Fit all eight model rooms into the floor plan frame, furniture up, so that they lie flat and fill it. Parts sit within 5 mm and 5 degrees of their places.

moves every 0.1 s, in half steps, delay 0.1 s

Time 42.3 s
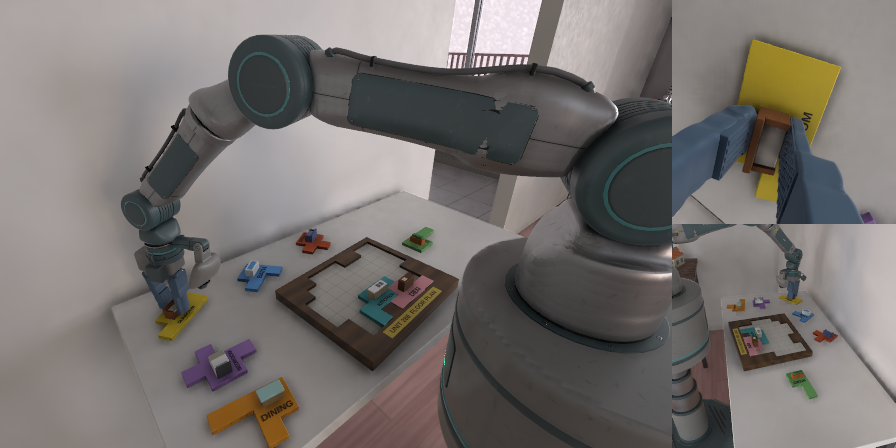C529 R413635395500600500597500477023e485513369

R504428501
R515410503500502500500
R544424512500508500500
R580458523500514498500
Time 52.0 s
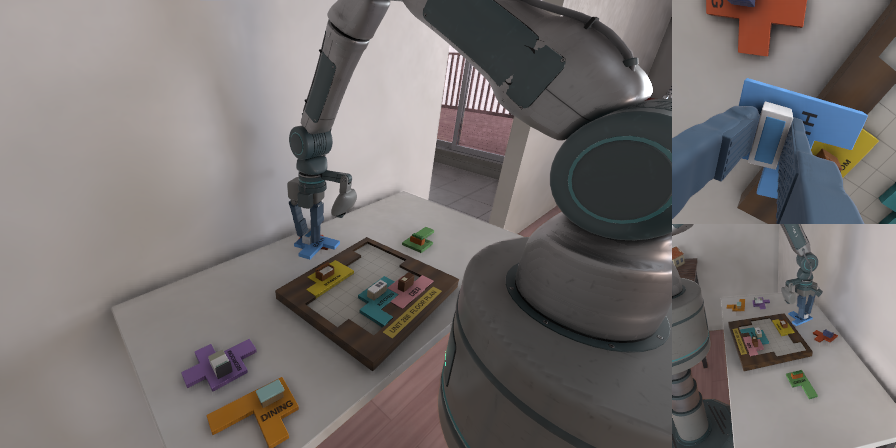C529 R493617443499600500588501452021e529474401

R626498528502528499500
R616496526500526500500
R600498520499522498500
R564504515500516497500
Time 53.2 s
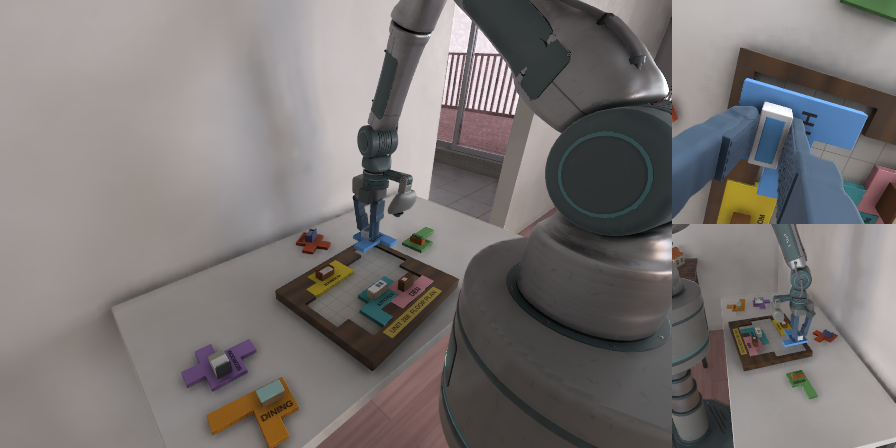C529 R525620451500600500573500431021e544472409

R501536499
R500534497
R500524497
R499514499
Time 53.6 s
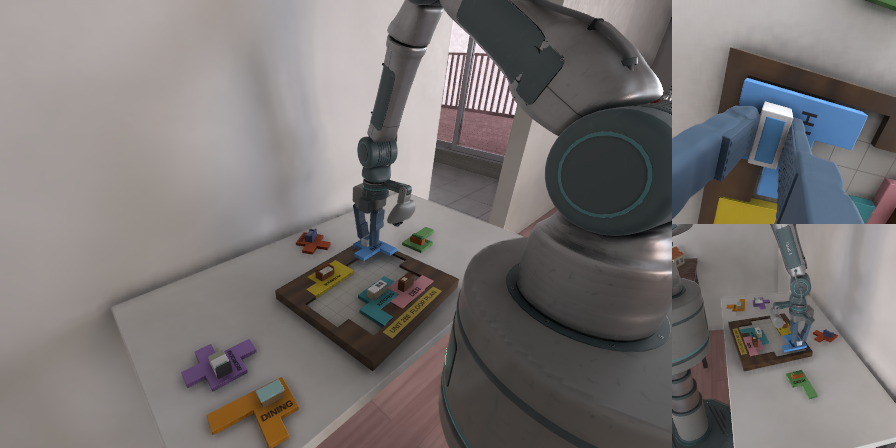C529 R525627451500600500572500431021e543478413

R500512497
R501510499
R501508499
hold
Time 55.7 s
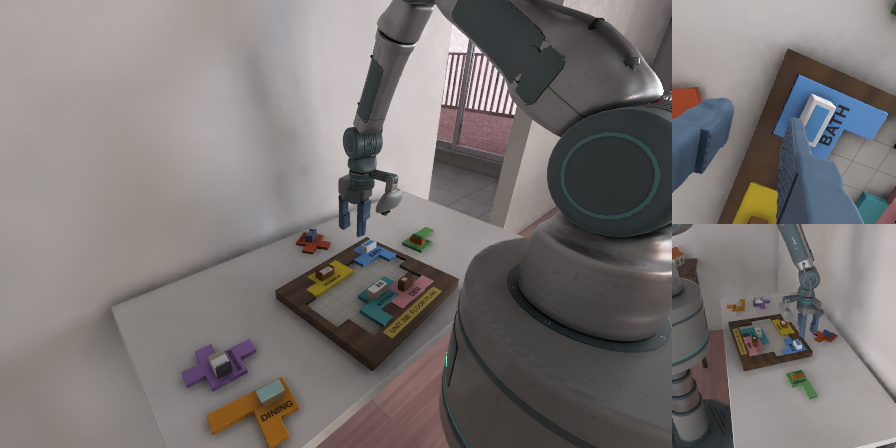C529 R510621459500600500584500445040e535481411

R389496560501460502500
R402496551501464502500
R436502533501476502500
R470508516503490501500
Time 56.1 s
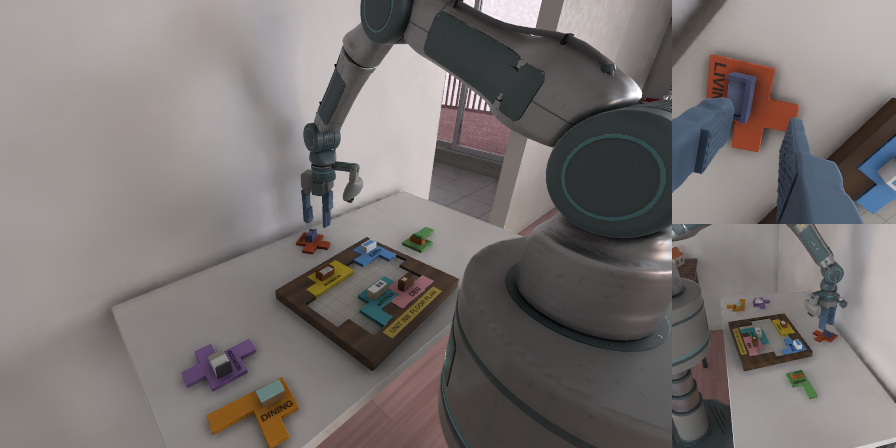C529 R487621472501600499596499471040e526494413

R493504504503498503500
R499500498
R501496498501500502500
hold
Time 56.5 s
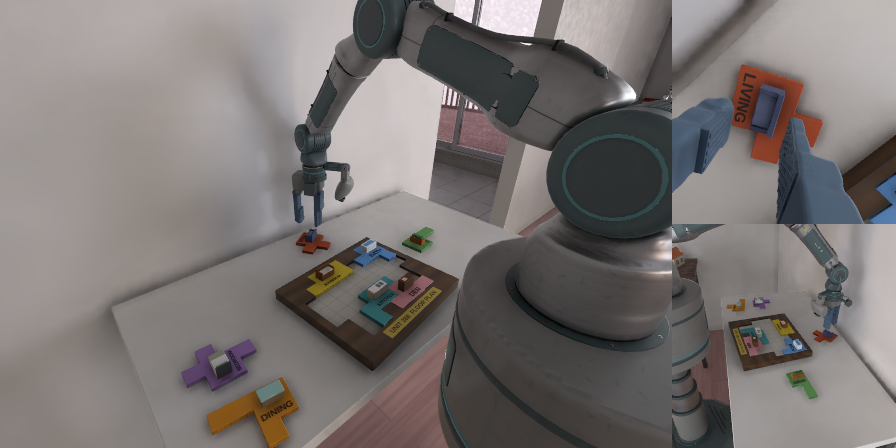C529 R485623473500600500596500473040e526495413

hold
R499508498
R500520500500502500500
R500540500
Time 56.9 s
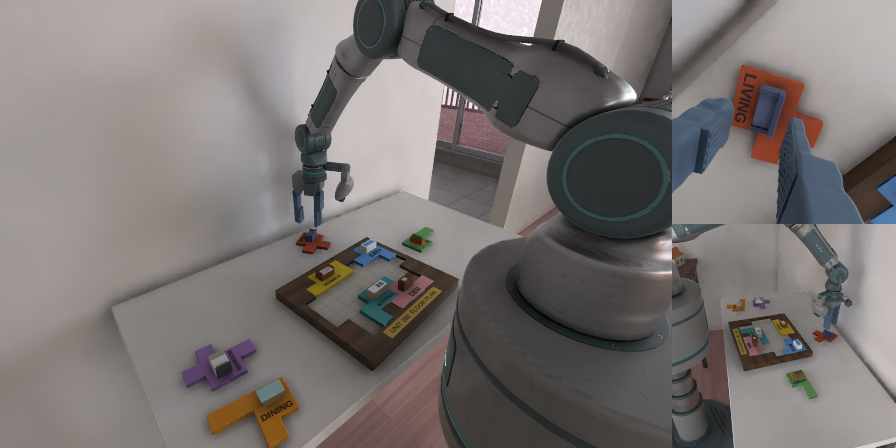C529 R485624473500600500596500473040e525498414

R500552500
R499546498
R499528498
hold
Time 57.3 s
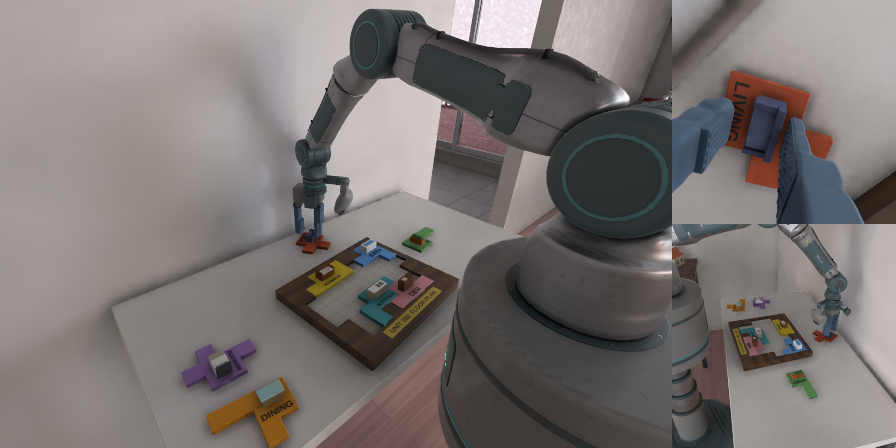C529 R485634474500600500596500473040e524505415

R501500498
R501496498
hold
hold
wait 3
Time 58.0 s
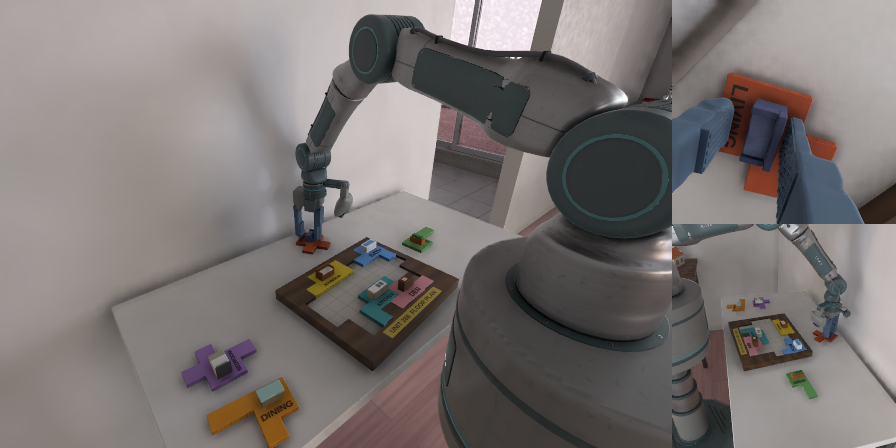C529 R485635474500600500596500473040e524505415

R501496498
hold
hold
R501496496500500500460
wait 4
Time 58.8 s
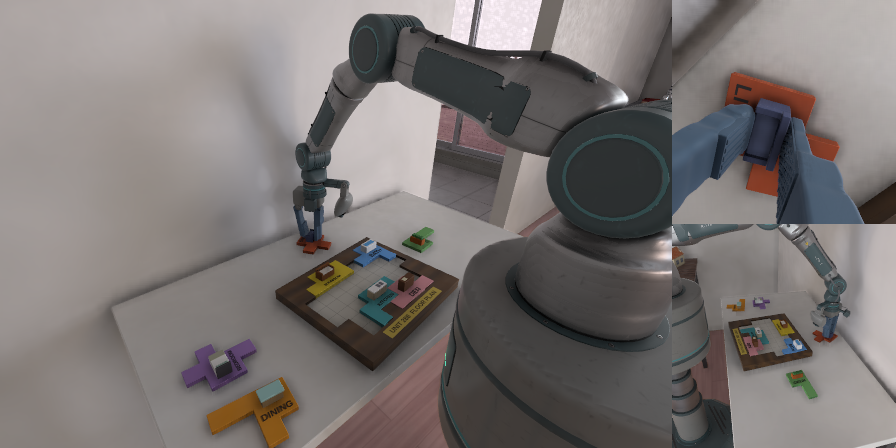C529 R485635473500600500596500473022e524505415

hold
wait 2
R501482498
R501462498
R501428498502502499500
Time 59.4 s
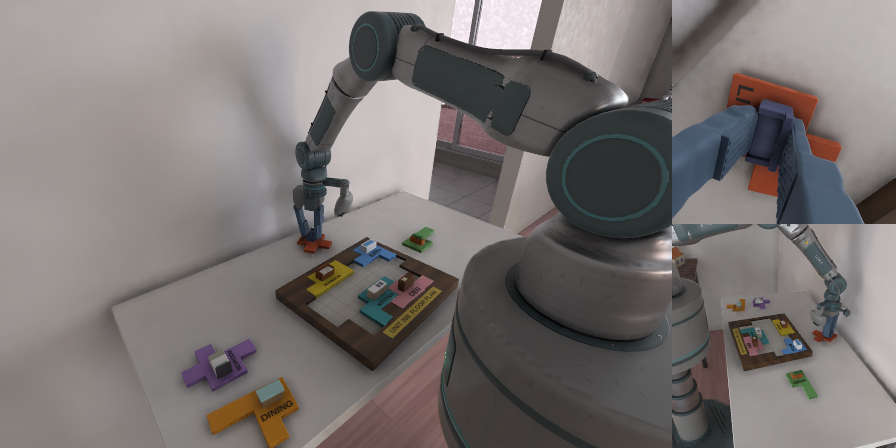C529 R485632474500600500596500473022e525502415

R503408495500508500500
R508422485500526500500
R517456474499548498500
R522482463499570498500
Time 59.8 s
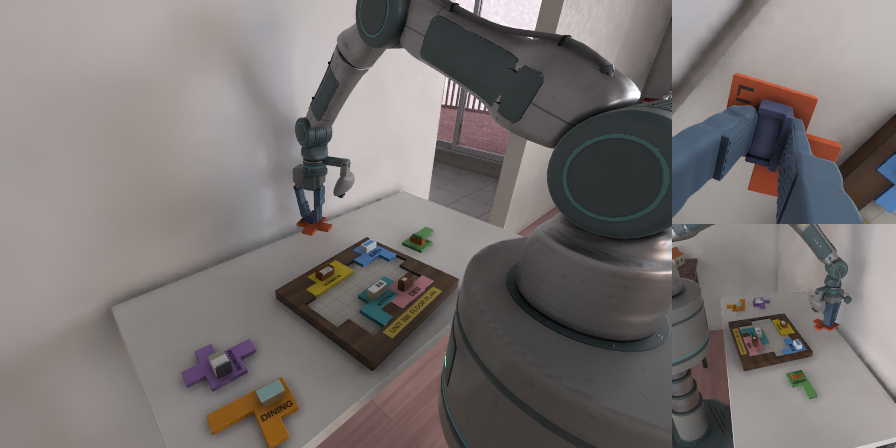C529 R487617471500600501589500454022e527489411

R524492460500584500500
R528496457498588501500
R529496456497590500500
R528496456498590499500
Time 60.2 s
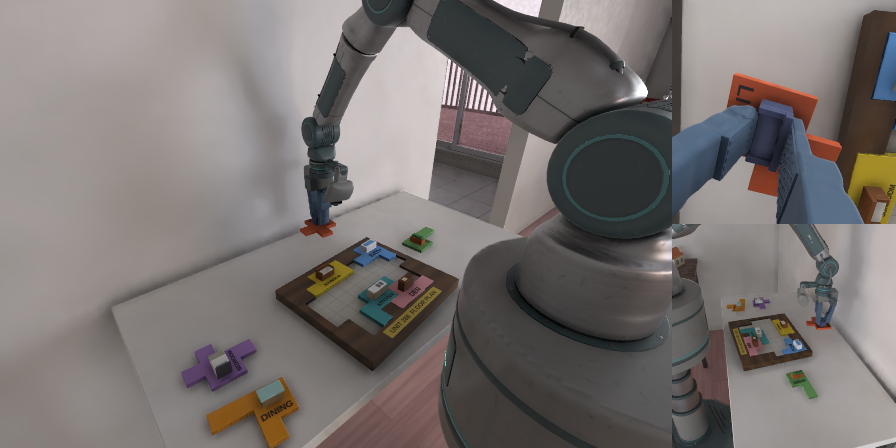C529 R492616462500600500543500410022e529482408

R528498454501590498500
R527496454500590500500
R529496455500590500500
R529496456498590500500
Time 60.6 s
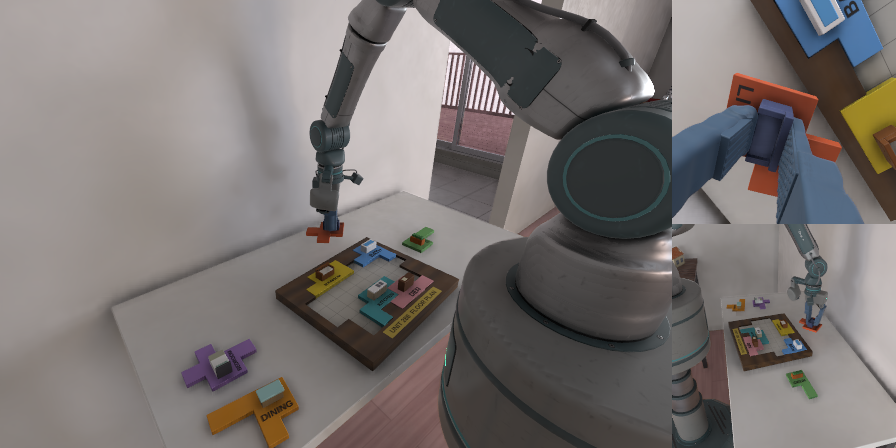C529 R498616453500600501476501403022e531476405

R528498456500590500500
R527498458499590498500
R528496455499590498500
R528496454500590500500
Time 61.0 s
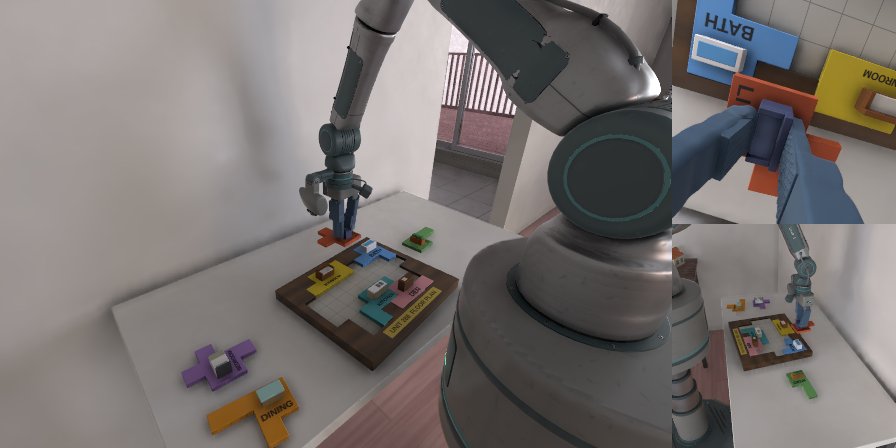C529 R504617444500600500420500439022e533471402

R528496456500590500500
R527496456500592500500
R528498457500592500500
R528498457500590500500
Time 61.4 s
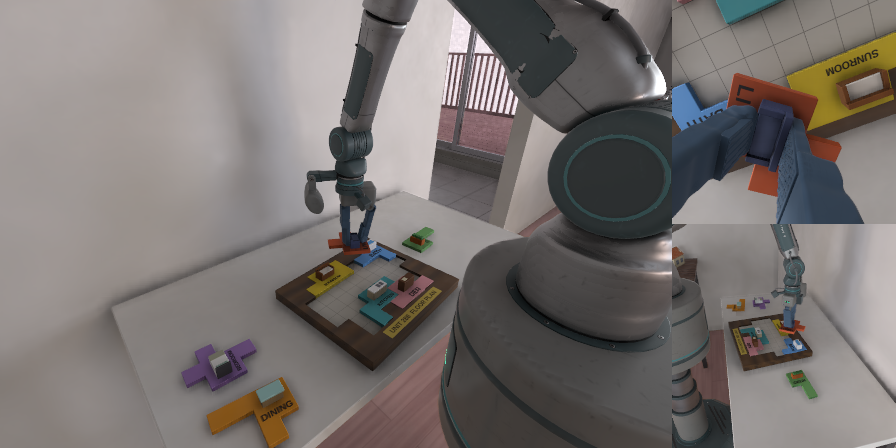C529 R510617435500600500400500504022e534467399

R528498457500588498500
R526496460500582498500
R522498463500572500500
R516504475500548500500
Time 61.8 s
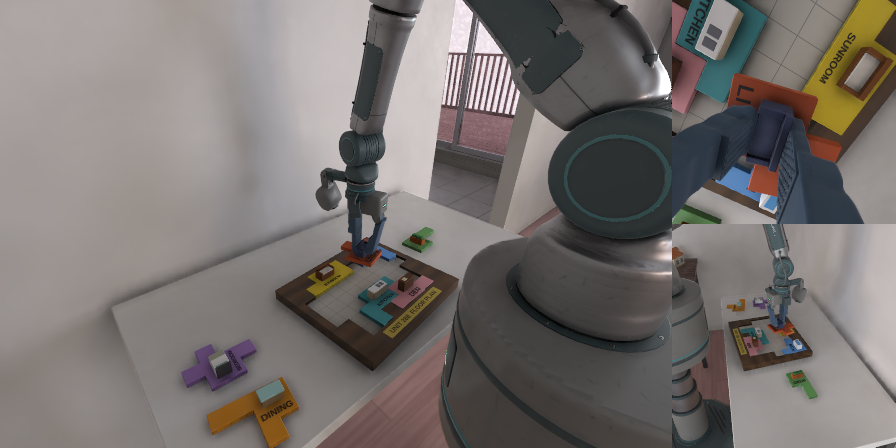C529 R516617426500600500420500561022e536464397

R509510488500524500500
R502508496
hold
hold
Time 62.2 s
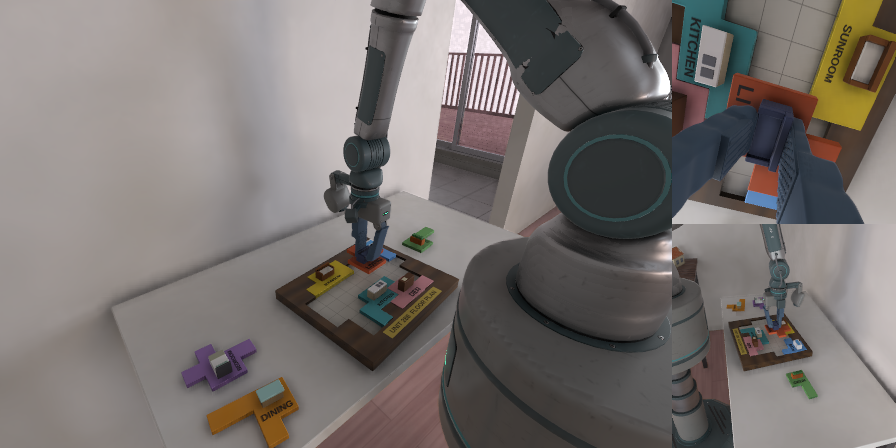C529 R516619425500600500427500569022e535465398

hold
R499502496500502500500
R496510496
R496526496
R497536497
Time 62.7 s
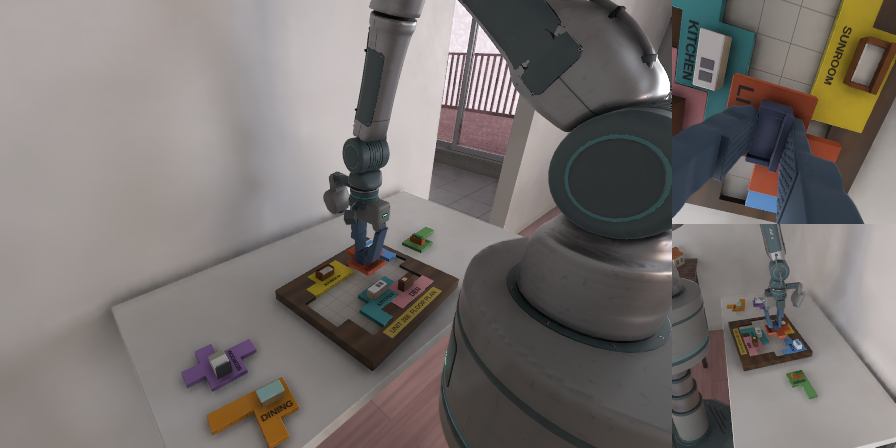C529 R516621425500600500428500569022e534467399

R500534497
R501526499
R501518499
R501512499
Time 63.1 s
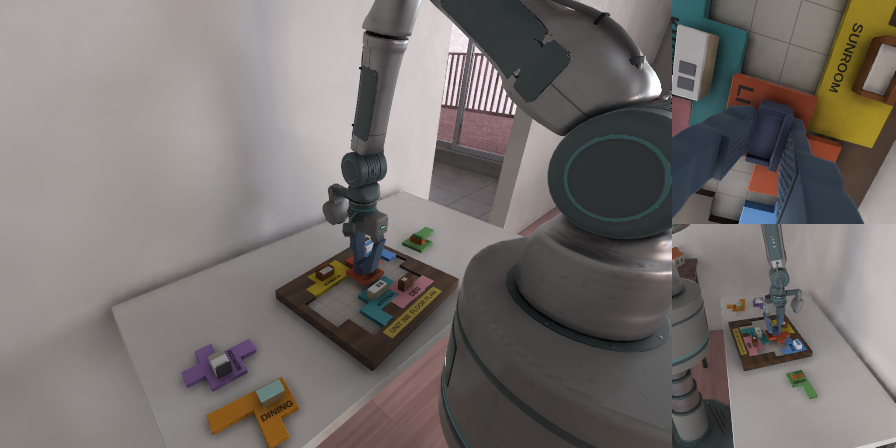C529 R516628425500600500428500569022e531473402

R500508497
R500506497
R500504497
R501502499
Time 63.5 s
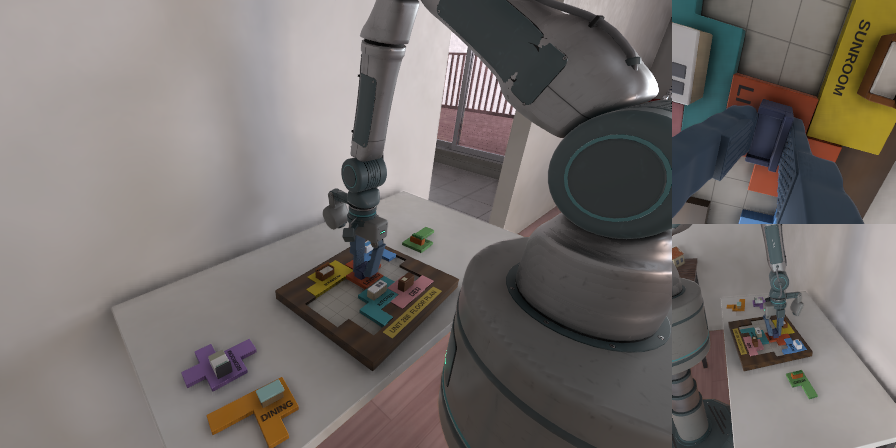C529 R515630425500600500428500569022e531475403

hold
R501498499500498500500
hold
hold
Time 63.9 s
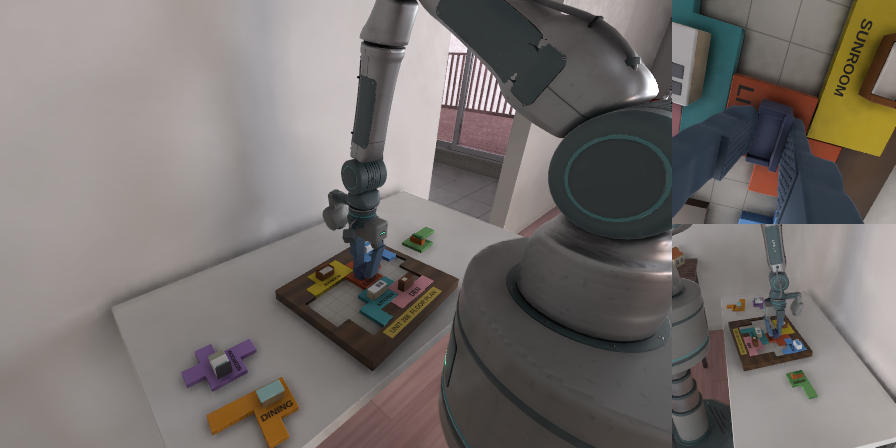C529 R516631425500600500427500569022e531475403

hold
hold
R500500497500500500518
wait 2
R504502493
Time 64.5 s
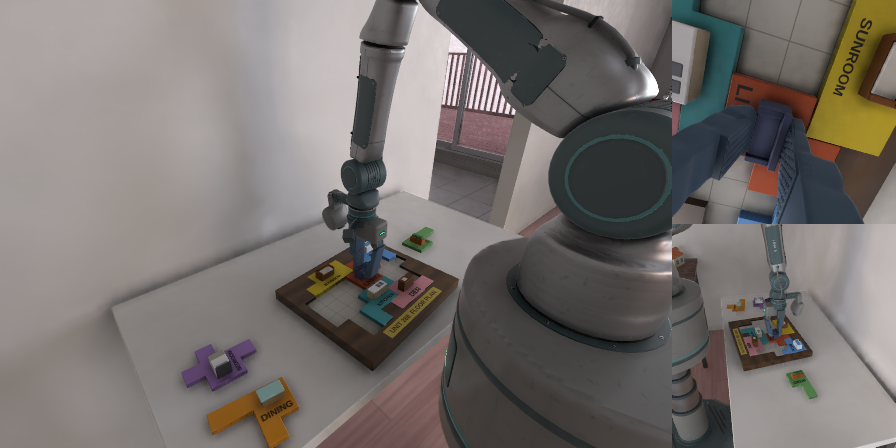C529 R515630425500600500427500569039e530475403

hold
hold
hold
hold
R499482499
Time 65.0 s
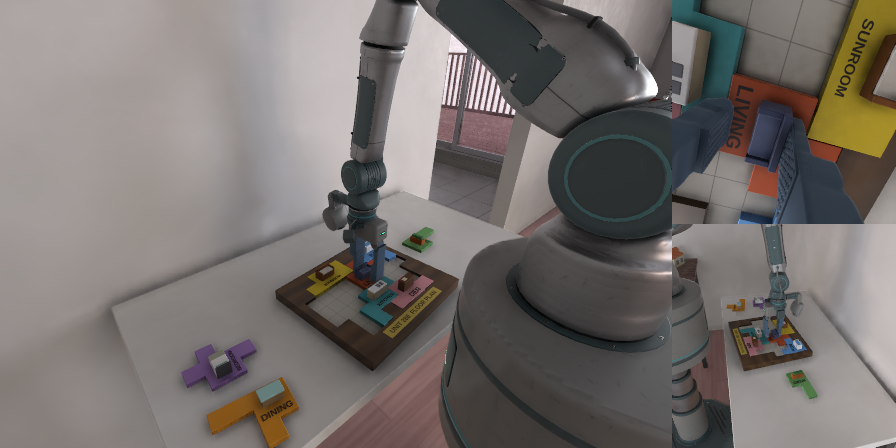C529 R516631425500600500427500569040e530475403

R499464501
R501452504500496500500
R511450509500488500500
R533466529500466500500
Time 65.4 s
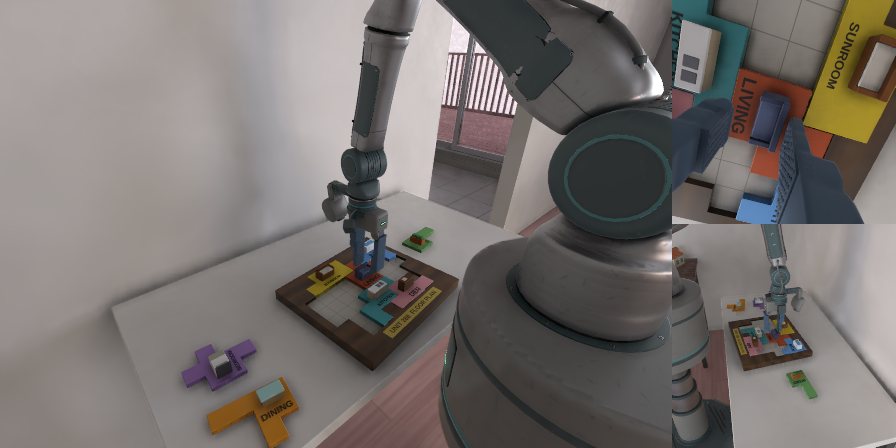C529 R516622426500600500425500566040e534468400

R556486552500444500500
R574498570500428500500
R582498575500416500500
R586498576500412500500
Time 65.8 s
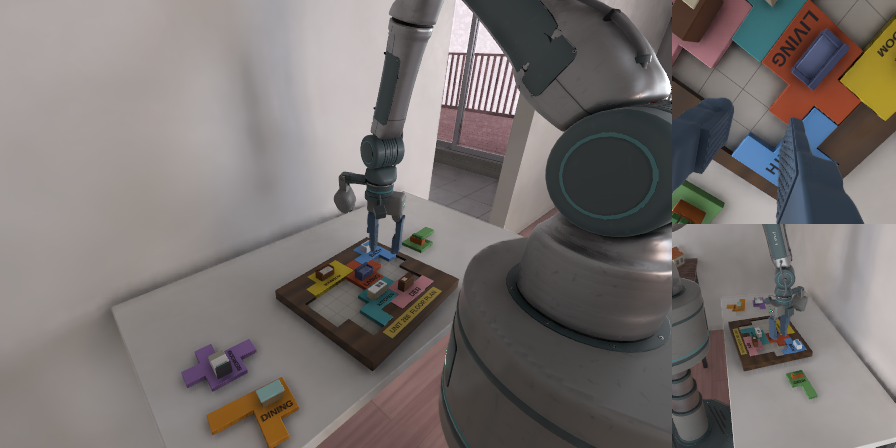C529 R531621440500600500402500520040e546468407

R586496578502412500500
R586496578502412500500
R585498577502412500500
R579498571502420499500
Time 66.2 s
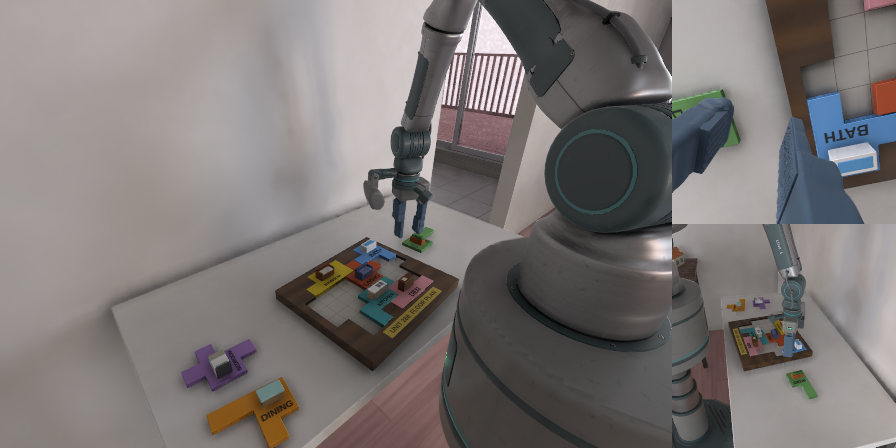C529 R549621458499600500410499456040e560472415

R566500561501432498500
R540508537501456498500
R518514516501480498500
R506510503501494499500
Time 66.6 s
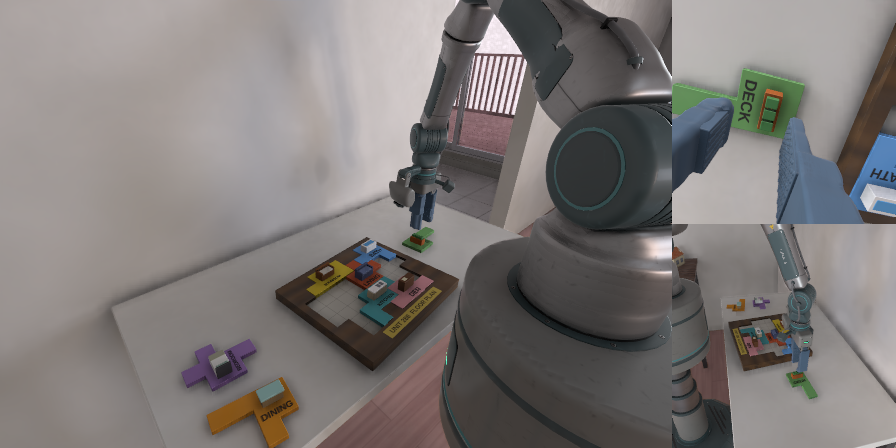C529 R559623467500600500431500428040e567476419

hold
hold
hold
R499506496
R499518496500498500500
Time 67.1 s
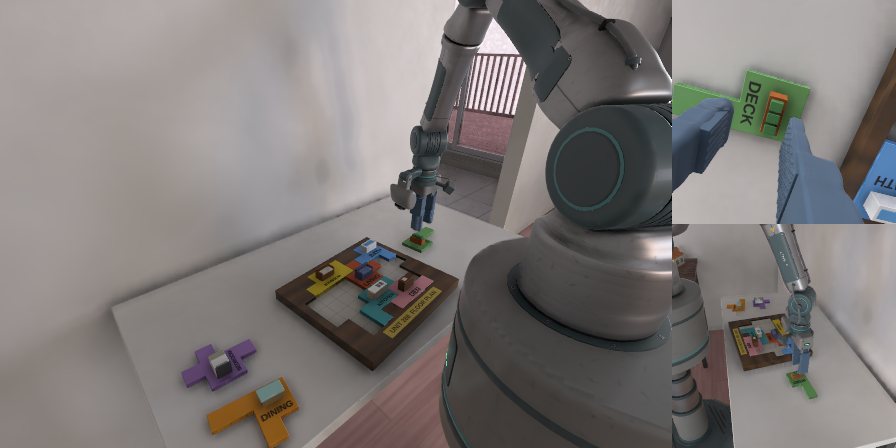C529 R560623467500600500431500428040e566477419

R500540497
R500554497
R502546496
R500526497
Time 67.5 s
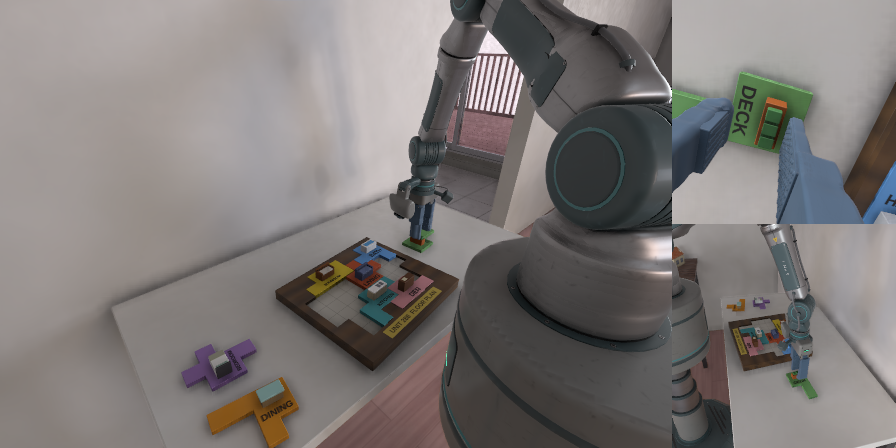C529 R559633467500600500432500427040e566485424

R500508497
R500500497
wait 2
R500498497500500500460
hold
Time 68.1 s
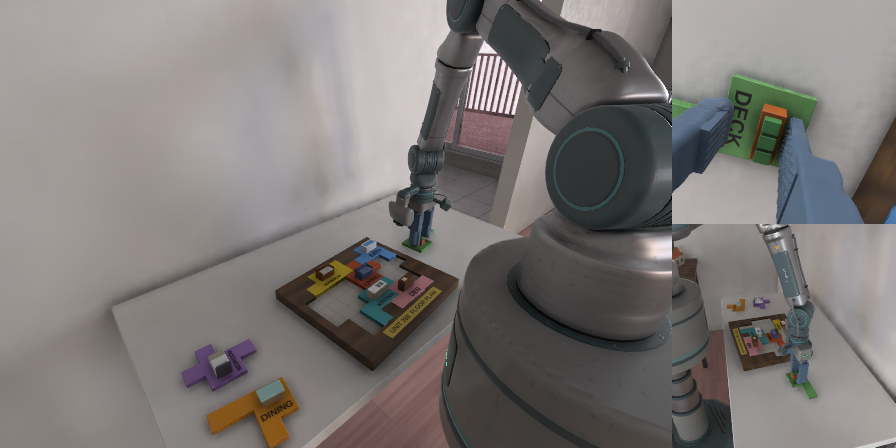C529 R559636467500600500432500427040e566486424

hold
R501496499
hold
hold
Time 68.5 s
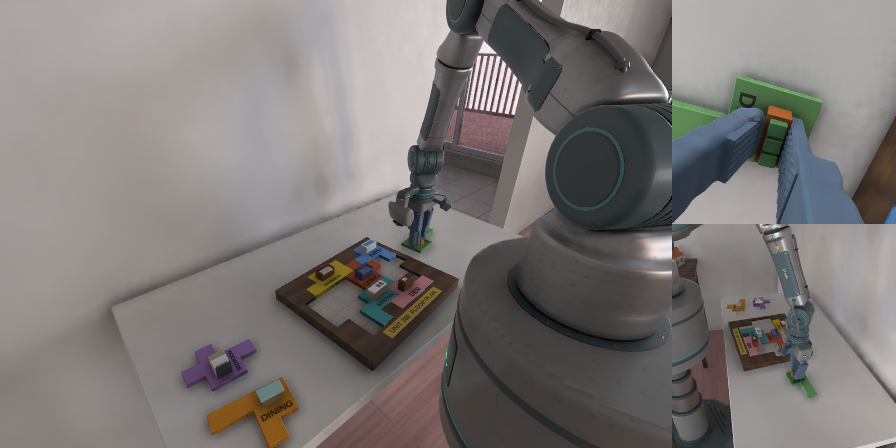C529 R559636467500600500432500427017e566486424

hold
hold
R500482497
R500464497
R499434496
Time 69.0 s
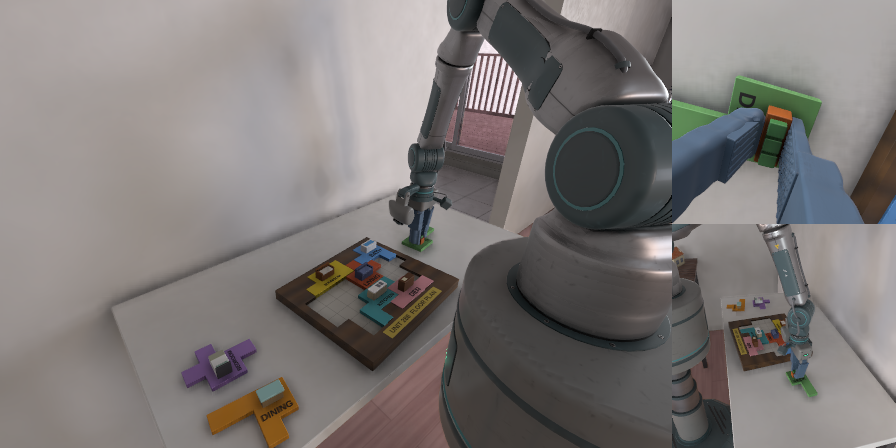C529 R559632467500600500432500427017e566483423

R495412491500504500500
R478422471500518500500
R458452446500532500500
R437478421500546500500
